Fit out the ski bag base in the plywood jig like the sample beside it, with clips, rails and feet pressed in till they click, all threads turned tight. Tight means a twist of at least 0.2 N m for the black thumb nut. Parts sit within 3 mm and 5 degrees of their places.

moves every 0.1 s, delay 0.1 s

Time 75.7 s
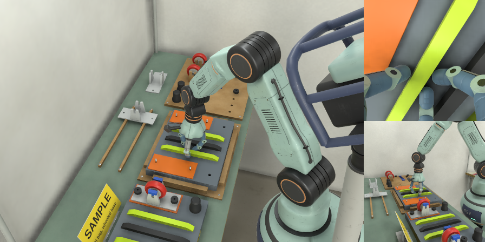C543 R506757491495600494531507595029t500471646i518511644m485511645e542629450

Rt500504501m487504502
Rt500505500m490503502
hold
Rm494503502
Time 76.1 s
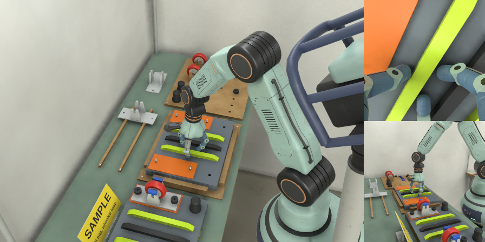C543 R506757492495600494531507595038t500474647i523513646m475513645e542629449

Rm495503502
R501499499m496503502
R501489500499500500500i500500501m497503503
R500476500m499501502
R499461500m504498500
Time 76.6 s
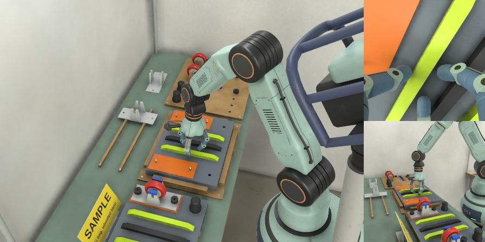C543 R506754491496600493531508595041t500474646i523513647m471516648e543628449

R500453500m506497499
R501456501
R500463501m503499499
R499473501
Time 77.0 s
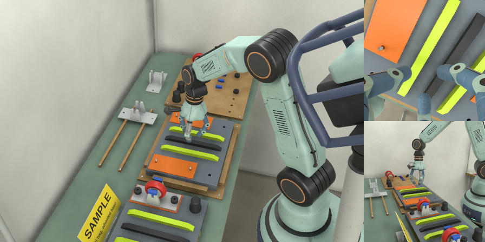C543 R506735491495600494530508595037t500474646i523513647m477513647e550622440

R499483500
R500492500
hold
hold
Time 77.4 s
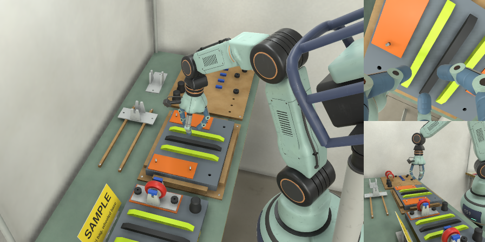C543 R506728491495600493531508595036t500474646i523513647m477513647e553620437

hold
B500499500
B499497500
R500500500 B498494500
B498491500
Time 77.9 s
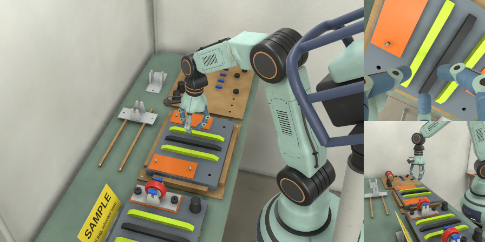C543 R506728492495600493530508595036t500474646i523513647m477513647e554620438

B497488500
B496485500
B496482500
B495480500
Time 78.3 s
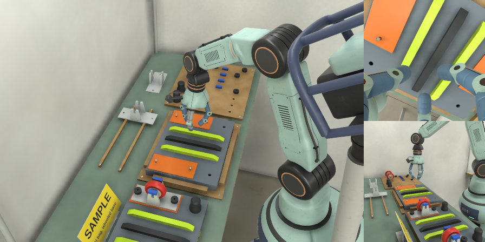C543 R508728498495600493530508595036t500474646i523513647m477513647e555620443

B494478500
B494475500
B493473500
B492471500
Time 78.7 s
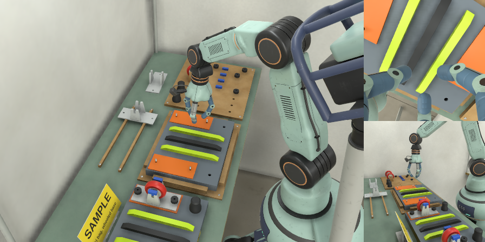C543 R511728508495600493530508595036t500474646i523513647m477513647e558620452

B492468500
B492467499
B491466499
B491464500
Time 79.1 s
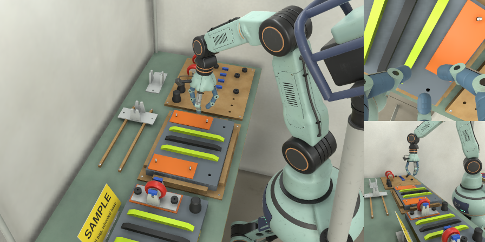C543 R516728522495600493531508595036t500474646i523513647m477513647e563620465

B491463500
B490462500
B490462500
B490461500
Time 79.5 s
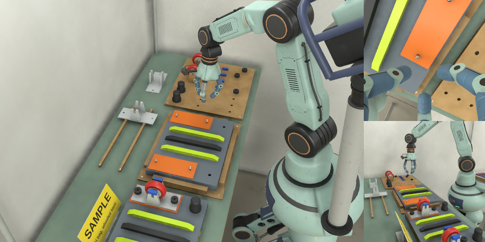C543 R521728538495600493531508595036t500474646i523513647m477513647e568620481

B490461500
B490461500
B490461500
B490461499
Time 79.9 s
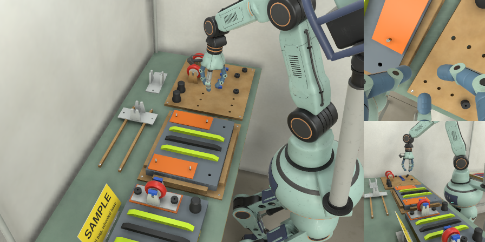C543 R527728555495600493531508595036t500474646i523513647m477513647e573620498

B490462499
B491463500
B491464500
B491465500
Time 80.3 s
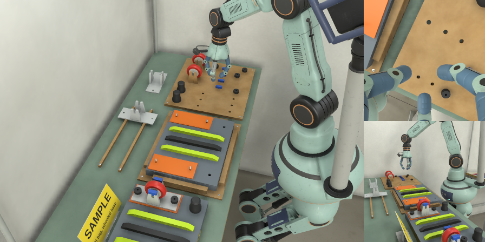C543 R532728571495600493531508595036t500474646i523513647m477513647e579620515

B492467500
B492469500
B492471500
B493473500
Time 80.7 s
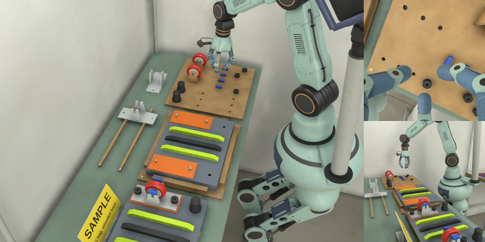C543 R537728585495600493531508595036t500474646i523513647m477513647e584620529

B494475500
B494478500
B495480500
B496483500
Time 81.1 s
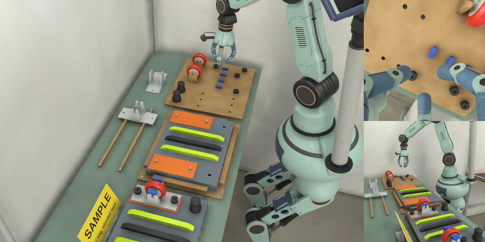C543 R540728596495600493531508595036t500474646i523513647m477513647e587620540

B496485500
B497488500
B498491500
B498494500
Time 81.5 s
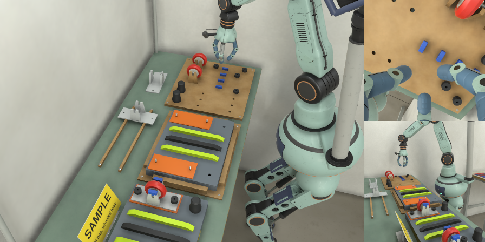C543 R542728602495600493531508595036t500474646i523513647m477513647e589620546

hold
hold
hold
hold
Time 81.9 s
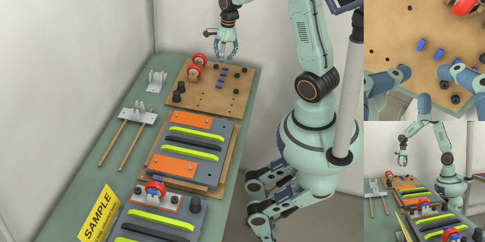C543 R543728602495600493531508595036t500474646i523513647m477513647e590620548

hold
Rt500499500i501501500m499500500
R500498500t500487500i511507500m489506500
R498496500500499500500t500475500i521513500m478512500
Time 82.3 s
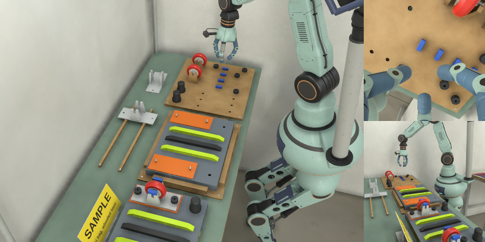C543 R543728602495600493531508595038t500473646i524513647m477513647e590620548

R495494500500497500500t500472500i525514500m475515500
R490494501500494500500t500481500
R476495503501485500500
R460496505501476499500
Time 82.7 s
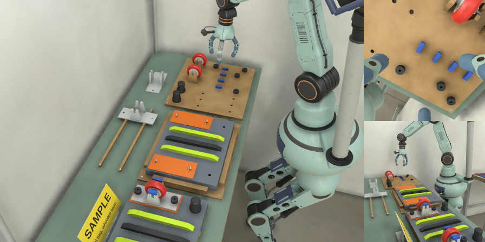C543 R539726603496600493524508597096t500444647i548527647m452528647e590620548

R449500506501470499500
R446505506501468500500
R445508506502466501500
R446510506502467501500
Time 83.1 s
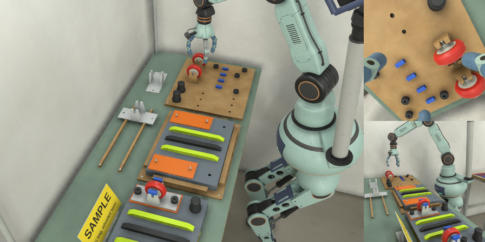C543 R517726605500600494478506597099t500442647i550528647m450529647e578627555

R446512506501467501500
R446514506501467501500
R446516506501468502500
R447517506501468502500
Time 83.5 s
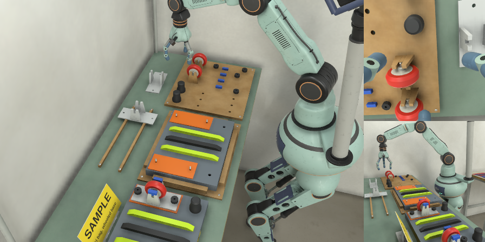C543 R494732608502600497433504574099t500442647i550528647m450529647e562641562

R447520506502468502500
R449522506502470502500
R459523505501475502500
R469523504500481502500
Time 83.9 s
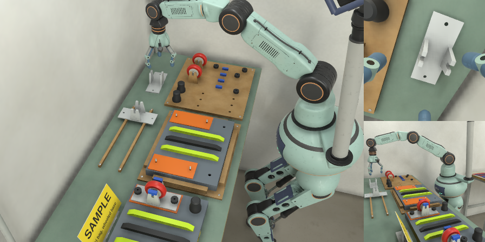C543 R472740610501600499407501536099t500442647i550528647m450529647e547663567

R482516502500489502500
R493510501
R499508501
R500509501
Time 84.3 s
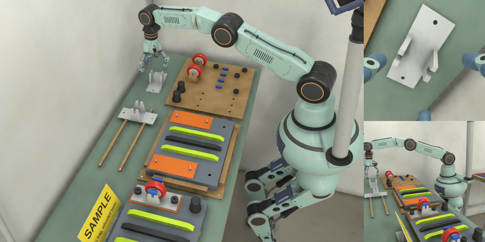C543 R465747611500600499403500523099t500442647i550528647m450529647e541678570

R500506500
R500502500
hold
hold
R500510500
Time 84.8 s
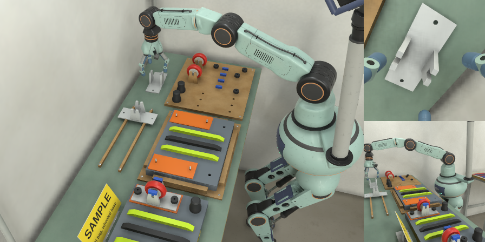C543 R465749611499600499403499523099t500442647i550528647m450529647e541678570

R500520500
R500525500500499500500
R500525500
R501519500
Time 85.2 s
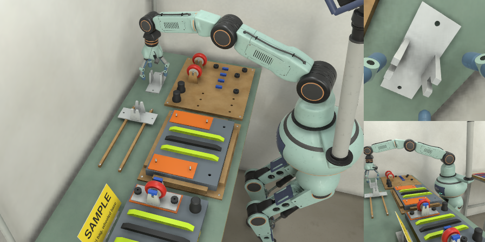C543 R465756611499600499403500523099t500442647i550528647m450529647e541680570

R500509500
R500503500
R500501500
hold
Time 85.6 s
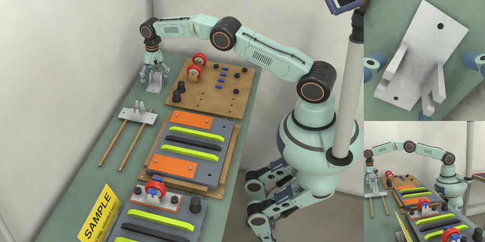C543 R465762611499600499403499522099t500442647i550528647m450529647e540682570

hold
Rt500507500i489494500m510494500
Ri490495501m509495501
Ri491495501m508495501
Ri492496501m507496501
Ri492495500m507495500
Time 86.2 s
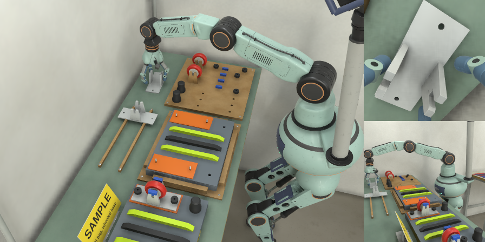C543 R465762611499600499403499522082t500449647i541524648m458524647e540682570

Ri492495500m508495500
Ri492495500m507496500
Ri492496500m507496500
Ri492496499m507496500
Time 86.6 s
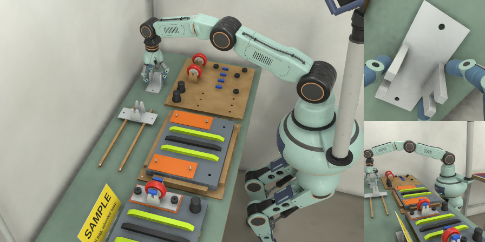C543 R465762611499600499403499522068t500449647i532518648m467519648e540682570

Ri492496499m507496500
Ri492495498m507496499
Ri492495498m508496498
Rt500502500i492496498
hold
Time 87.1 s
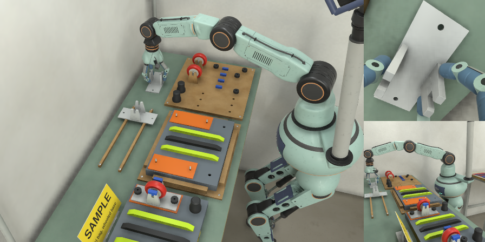C543 R465762611499600499403499522059t500448647i526513648m472514648e540682570

Rt500504499
Rt500505499i492498498
R500499500t500506499
R500494500
R500487500
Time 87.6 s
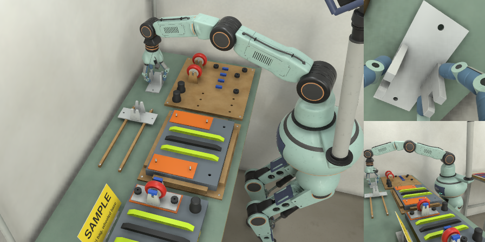C543 R465761611499600499403499522058t500450646i525514648m472515648e540682570

R501480498500499500500
R504476493500496500500
R510472481500490499500
R516469469500484499500
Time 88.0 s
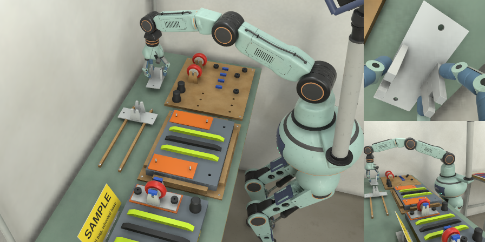C543 R466752608499600499402499518058t500450646i525514648m472515648e541676569

R521472459500478500500
R525476453500474500500
R527481450500473500500
R527486449500472499500
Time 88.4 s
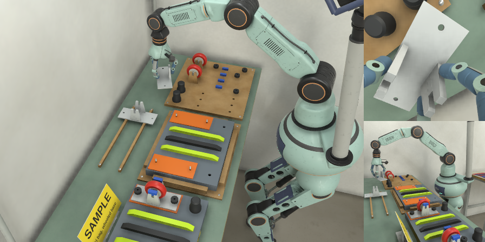C543 R476741590499600500401499483058t500450646i525514648m472515648e550652558

R527490448499472499500
R527492448499472499500
R527494449500472499500
R527496448500471499500
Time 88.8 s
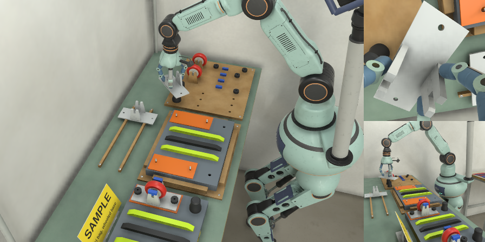C543 R488737567499600500417499444058t500450646i525514648m472515648e561636545

R527498447499472499500
R527501448499473499500
R527505450499472499500
R525508453499474499500
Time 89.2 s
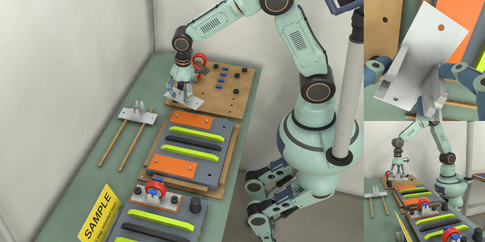C543 R500737544499600500448499414058t500450646i525514648m472515648e571627535

R517510466500482500500
R510511479500489500500
R505509491499495499500
R502506498499498499500
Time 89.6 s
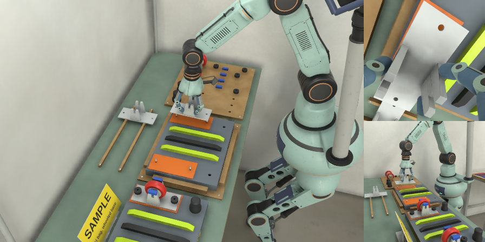C543 R507741531499600500471500404058t500450646i525514648m472515648e575624530

R500508500
R500510500
R500507500
hold
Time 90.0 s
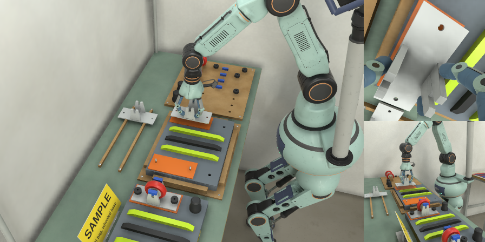C543 R507745531500600499472499404058t500450646i525514648m472515648e573626530

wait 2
R500501501
R500502502498499501500
R501503502
R501504501
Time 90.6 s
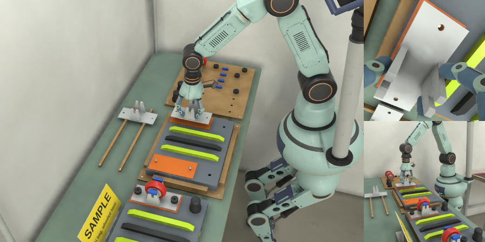C543 R507746531500600498472498404058t500450646i525514648m472515648e573626531

R500506500
R500506499
R500505500
R500505500
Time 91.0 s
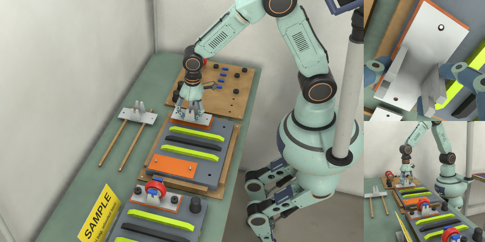C543 R507748532499600497473497404058t500450646i525514648m472515648e572627531

R500505500
R500505500
R501504500
R501503500
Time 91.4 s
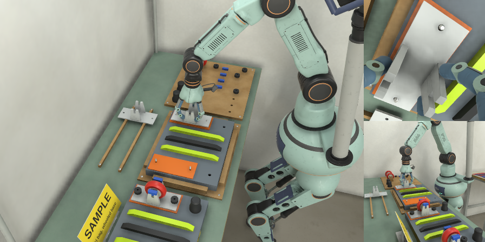C543 R507750532499600498473497404058t500450646i525514648m472515648e570627531

R500502500
hold
hold
Rt500489500i507504500m493504500
Rt500485499i508505501m492505501
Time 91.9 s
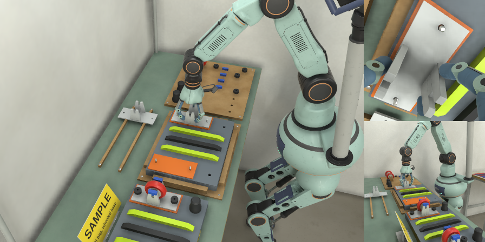C543 R508751532499600498473497404058t500450646i525514648m472515648e570628531

Rt500485498i509505501m491505501
Rt500492500i507504500m493505500
Rt500498501i505503499m495504499
Ri505503498m496503498
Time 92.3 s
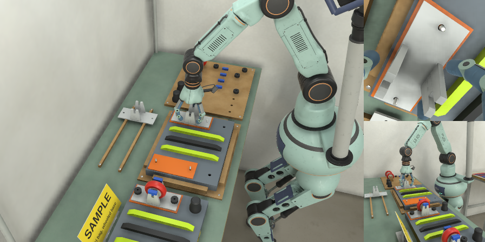C543 R507751532499600498473497404082t500434645i534519649m463520649e570628531

Rt500500501i505503498m496503498
Ri505503499
hold
hold
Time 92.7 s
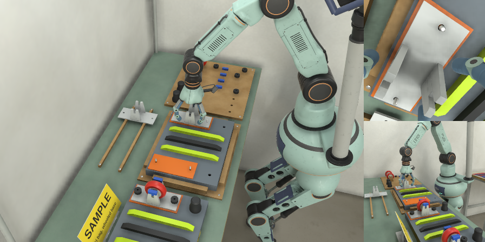C543 R508751532499600498473497404091t500433646i540523647m459524647e570628531

hold
R500488500t500509500i509505500m492505500
R499476500
R497472500
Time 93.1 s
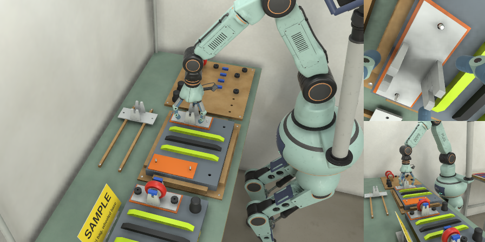C543 R507748532499600498473497404095t500438647i546526647m454527647e571627531

R492472502t500502500
R481473504
R468475507500500499500m499500500
R454482510
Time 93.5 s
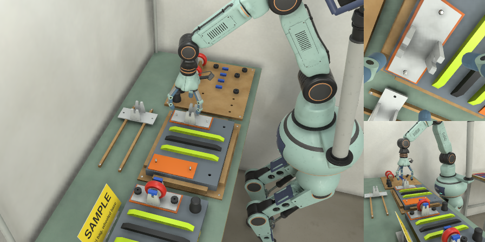C543 R502735533499600497473497404099t500442647i550528647m451529647e575625531

R444489512
R440498513501500500500
R438505513
R440513512
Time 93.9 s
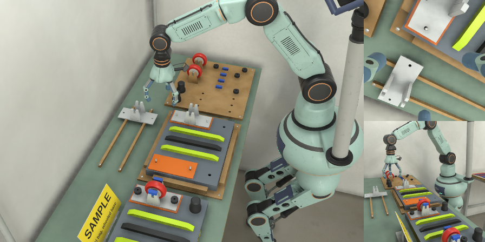C543 R477731538501600498473498404099t500442647i550529647m450529647e560635533

R443519512501501501500
R453523510
R465524508
R480519505
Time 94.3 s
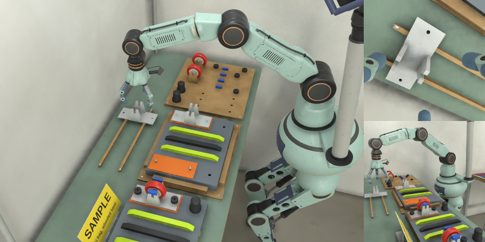C543 R455739543501600499472499404099t500442647i550529647m450529647e541658536

R492512502
R499509500
R500510499
R500507500
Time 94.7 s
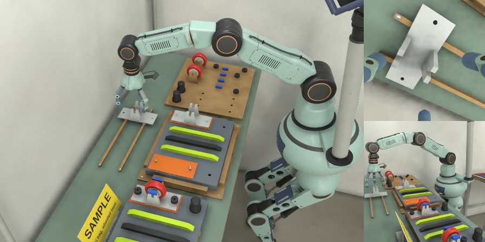C543 R451745543500600499472499404099t500442647i550529647m450529647e536666536

hold
R500500500
hold
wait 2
R500510500
